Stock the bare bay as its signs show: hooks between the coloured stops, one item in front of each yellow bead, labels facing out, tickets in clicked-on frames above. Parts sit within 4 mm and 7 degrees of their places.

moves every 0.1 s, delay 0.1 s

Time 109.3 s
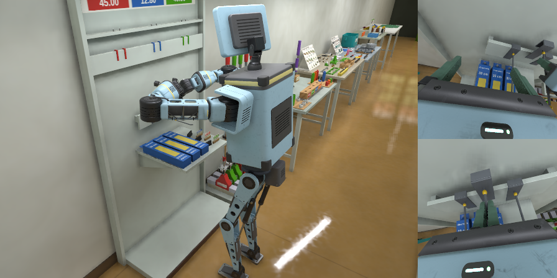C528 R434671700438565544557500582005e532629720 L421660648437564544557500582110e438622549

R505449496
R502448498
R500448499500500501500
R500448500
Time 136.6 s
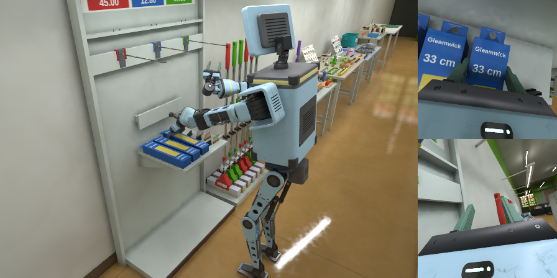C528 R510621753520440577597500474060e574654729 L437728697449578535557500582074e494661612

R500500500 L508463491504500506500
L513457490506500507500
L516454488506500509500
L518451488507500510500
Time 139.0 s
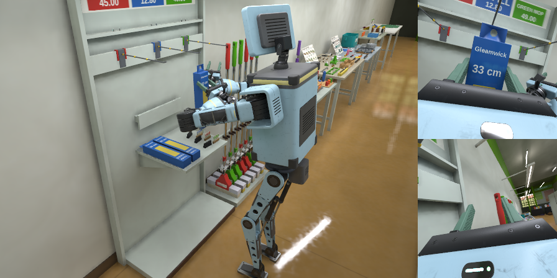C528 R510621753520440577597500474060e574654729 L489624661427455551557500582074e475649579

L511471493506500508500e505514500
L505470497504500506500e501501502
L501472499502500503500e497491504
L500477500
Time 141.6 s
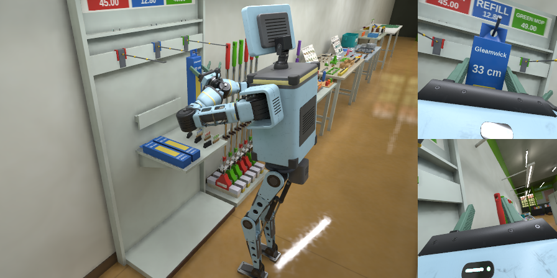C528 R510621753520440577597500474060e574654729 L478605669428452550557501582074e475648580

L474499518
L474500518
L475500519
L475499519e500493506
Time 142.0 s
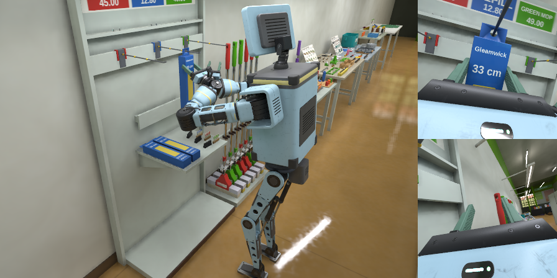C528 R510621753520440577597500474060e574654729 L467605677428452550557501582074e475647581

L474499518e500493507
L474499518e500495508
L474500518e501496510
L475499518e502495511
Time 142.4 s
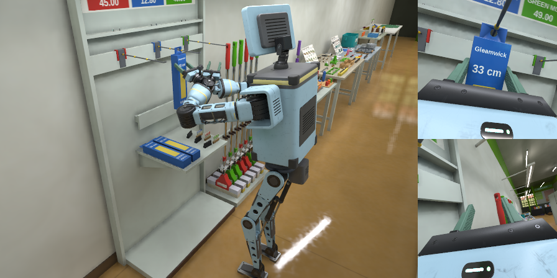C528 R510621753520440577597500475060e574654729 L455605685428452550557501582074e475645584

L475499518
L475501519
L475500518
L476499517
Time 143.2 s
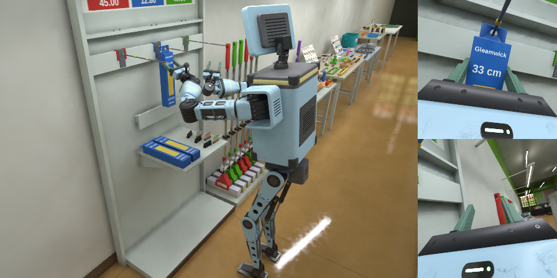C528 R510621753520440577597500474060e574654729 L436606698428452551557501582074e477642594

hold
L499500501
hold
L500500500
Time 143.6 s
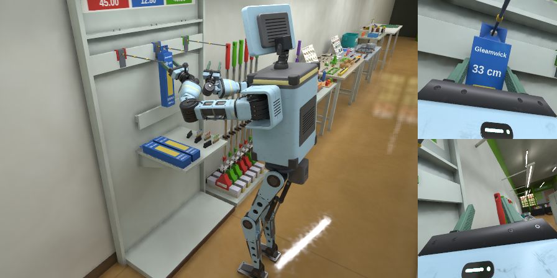C528 R510621753520440577597500474060e574654729 L435606699428452551557501582074e478642595

hold
hold
L500500500500500500518
hold
hold
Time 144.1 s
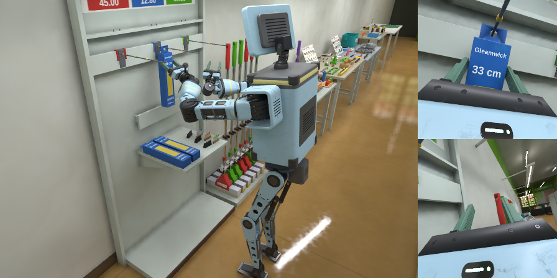C528 R510621753521440577597500474060e574654729 L435606699428452551557501582088e478642595

hold
L501501499
L505501496
L510502493
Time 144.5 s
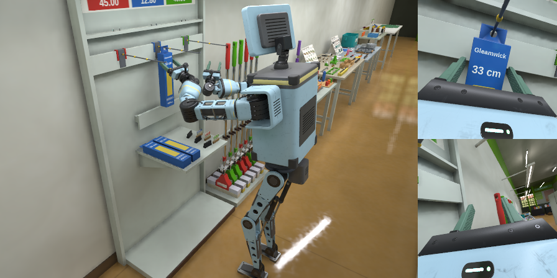C528 R510621753520440577597500474060e574654729 L436606699428452551557502582092e478642595

L517504487
L524507482500500499500e496506484
L525511479500500498500e495507482
L522516478498500498500e497509480
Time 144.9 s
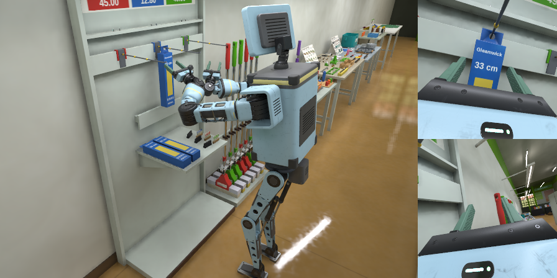C528 R510621753520440577597500474060e574654729 L444609693428453551557501582092e477644590

L514528477496500495500e498513477
L507536475495500492500e498513473
L501547474493500489500
L499547474492500488500
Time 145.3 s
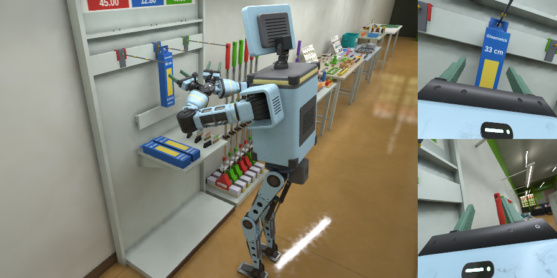C528 R510621753520440577597500474060e574654729 L449622682424464554557501582092e475649580

L498547474492500488500
L498548474492500488500
L499548475492500488500
L499547478492500488497e503505475
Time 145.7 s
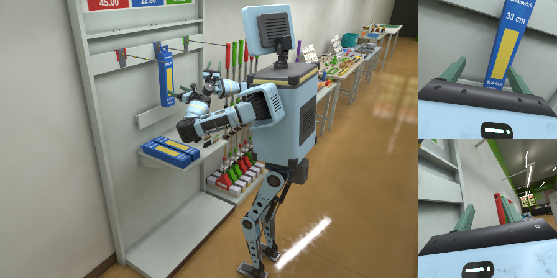C528 R510621753520440577597500474060e574654729 L449643670419485557557500582092e476655566

L498544484491500487500e502501483
L497542491490500486497e501501490
L496540497490500486500e501501497
L495539500490500486497
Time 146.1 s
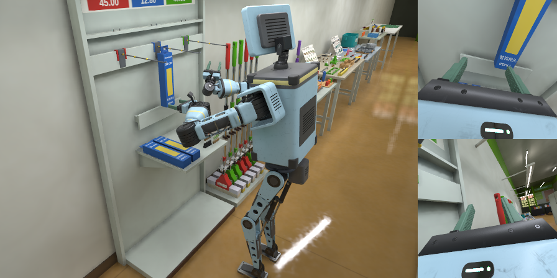C528 R510621753520440577597500474060e574654729 L448663664418509557557500582085e477657558

L496537502490500485500
L497539501489500485500
L498538501489500485500
L498537501489500485500
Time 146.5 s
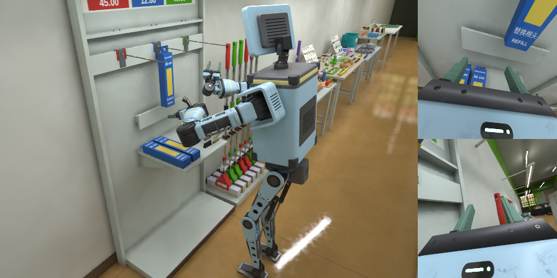C528 R510621753520440577597500474060e574654729 L446679664423535553557500582082e477657559

L497537502490500485500
L494537502490500486500
L489538506491500487500
L483538512492500488500
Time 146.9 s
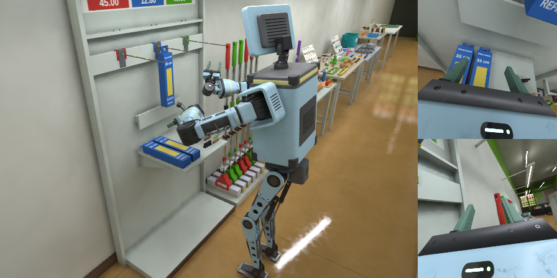C528 R510621753520440577597500474060e574654729 L444696665433559546557500582082e477658563

L478538516492500489500
L474537519493501491500
L474536519494500491500
L475533518494500492500
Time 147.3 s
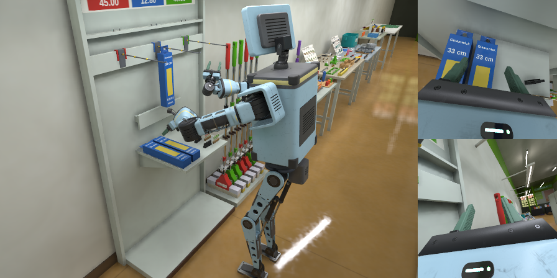C528 R510621753520440577597500474060e574654729 L434713672444573539557500582082e478659575

L481524513496500494500
L488516508497500496500
L495508504
hold
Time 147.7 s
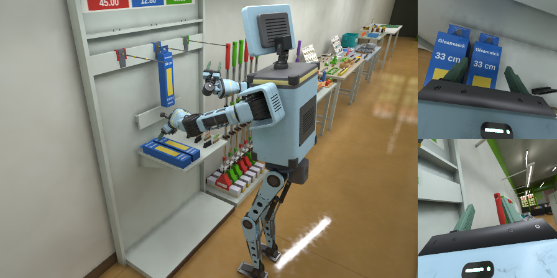C528 R510621753520440577597500474060e574654729 L427722677450580534557500582082e481660589

hold
hold
L499500500
hold
L500500500
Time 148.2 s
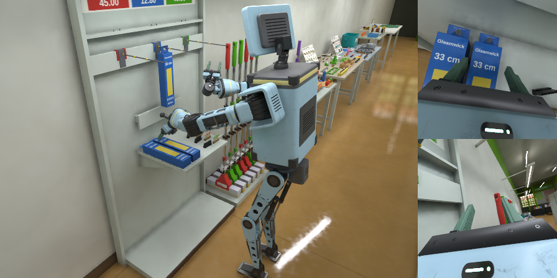C528 R510621753520440577597500474060e574654729 L426722678450580534557500582082e482660590

hold
L499501500
L496503501
L494505502
L493508503
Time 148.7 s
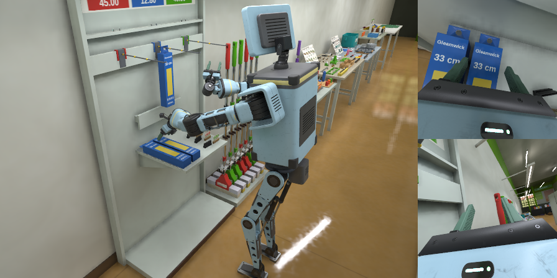C528 R510621753520440577597500474060e574654729 L425723678450580534557500582082e482660591

L494511503
L497513502
L500514501500501500500
L501513501
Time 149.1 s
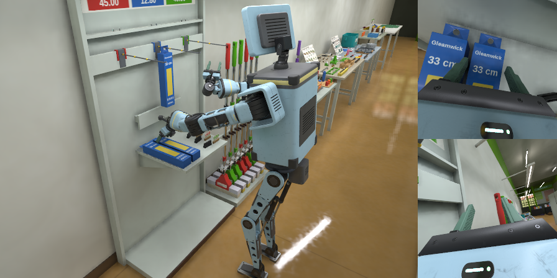C528 R510621753520440577597500474060e574654729 L424728679451580534557500582082e484661595

L502511503
L502509503
L500507500500500500497
L500504500
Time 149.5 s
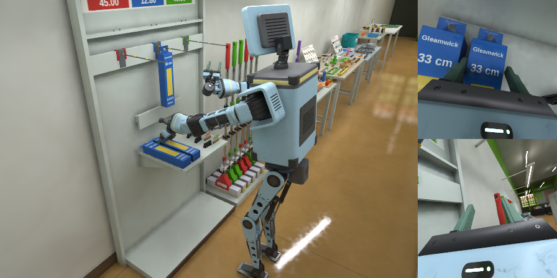C528 R510621753521440577597500474060e574654729 L424733680451580535558500582082e486663597

L500502501500500500497
hold
L500500500500500500497
hold
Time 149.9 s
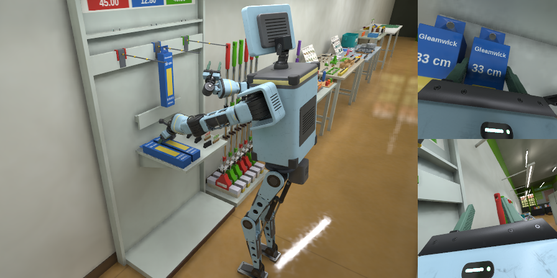C528 R510621753521440577597500474060e574654729 L424734680451580535558500582075e487664598

L500500499500499500497
hold
L500500500500500500497
hold
L500499500
L500496500
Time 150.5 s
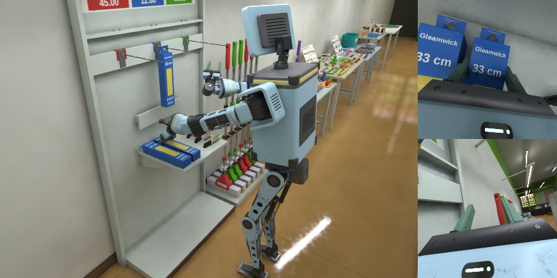C528 R510621753521440577597500474060e574654729 L424734680451580534557500582074e487664598

L500491499501500501500
L501483498
L502476495501500502500
L504468494503500504500
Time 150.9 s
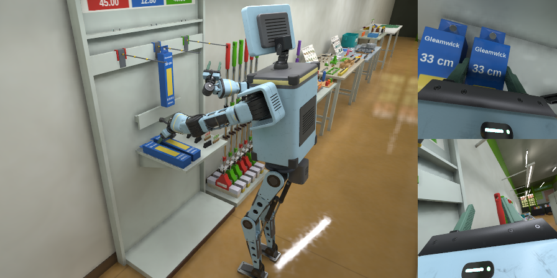C528 R510621753520440577597500474060e574654729 L424730679450579535557500582074e485663595

L508464492504500505500
L512458490505500507500
L516453488507500509500
L518451487507500510500
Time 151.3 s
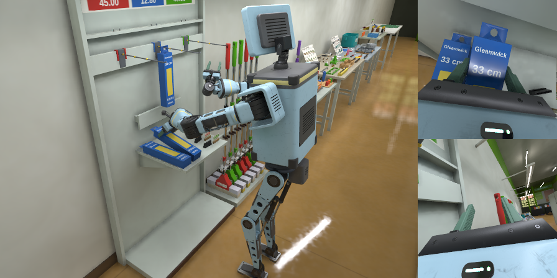C528 R510621753520440577597500474060e574654729 L427714676443572539557500582074e479659582

L518451487507500510500
L519452488508500511500e494490475
L520453489508500511500
L523453489509500513500
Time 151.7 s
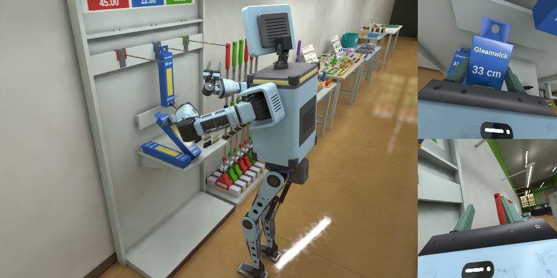C528 R510621753520440577597500474060e574654729 L436693670433557547557500582074e476655568

L524453489510500514497
L526455489510500514500
L527454490510500514500
L527455490510499515500
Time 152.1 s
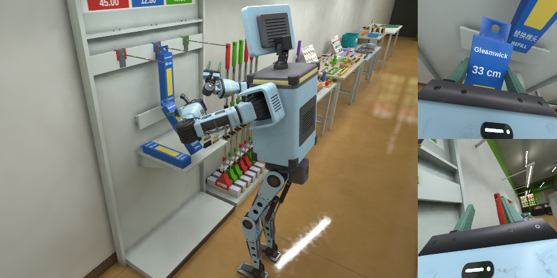C528 R510621753521440577597500474060e574654729 L446673665423535554557500582074e476654560

L527456489510499515500
L528455489511500515500
L528455489511500515500
L529458491510500515500
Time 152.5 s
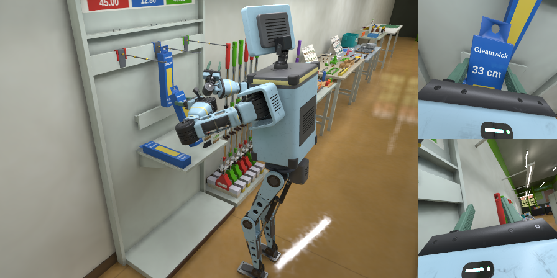C528 R510621753521440577597500474060e574654729 L457655661418512557557500582073e476654558

L530462494510500514500
L531466496511500514500e500501515
L533470498511500515500
L534472499511500515500
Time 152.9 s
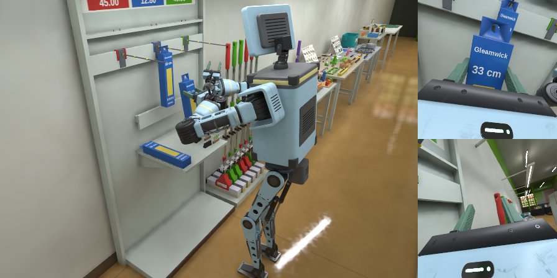C528 R510621753521440577597500474060e574654729 L472636658419481556557500582073e476654562

L533473500510500515500
L533473500510500515500
L531472499510500514500
L525471500508500511500e500494521
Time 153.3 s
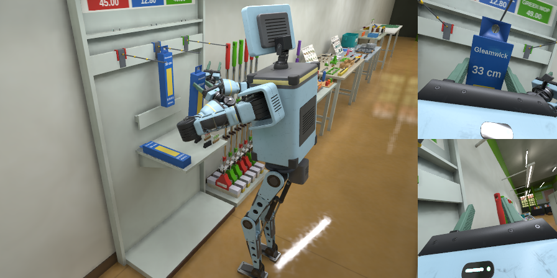C528 R510621753520440577597500474060e574654729 L486624657427455551557500582073e477657572

L516470501506500508500e498488518
L508470502504500505500e497486512
L502471502502500503500e497485508
L500477501501500502500
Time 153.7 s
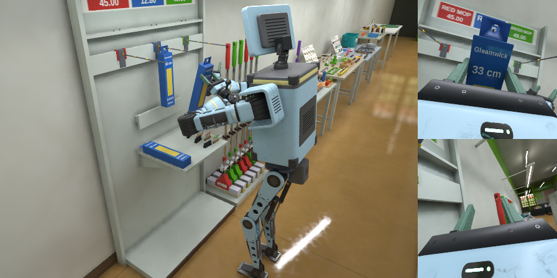C528 R510621753521440577597500474060e574654729 L494611658433442546557500582073e476653579

L500486501
L500493500501500501500
hold
hold
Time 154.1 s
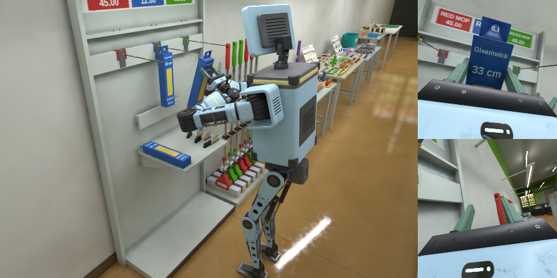C528 R510621753520440577597500474060e574654729 L494604658434440546557500582073e476649581

L500500500
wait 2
L499500501499500499500
L499500501497500497500
L498500501494500493500
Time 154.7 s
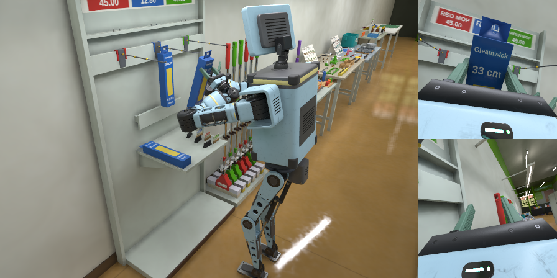C528 R510621753520440577597500474060e574654729 L494604658433441546557500582073e476649581

L497500502493500490500
L497500502492500489500
L497500502492500490500
L498500502494500493500
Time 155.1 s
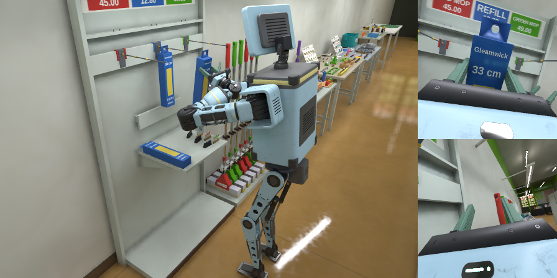C528 R510621753521440577597500474060e574654729 L493604659426458552557501582073e476648584

L499500501497500496500
L500500500499500498500
L500500500
L499499500500500500500
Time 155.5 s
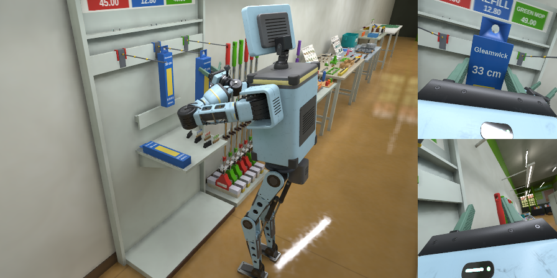C528 R510621753521440577597500474060e574654729 L492605659423465554557501582073e476647586

hold
hold
hold
L499500501498500498500
L498499503497499496500
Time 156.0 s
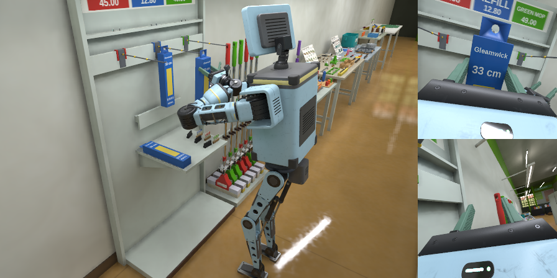C528 R510621753520440577597500474060e574654729 L492605659423465554557501582073e476647585

L496499505497499496500
L492500506498500497500
L489502507
L488503508
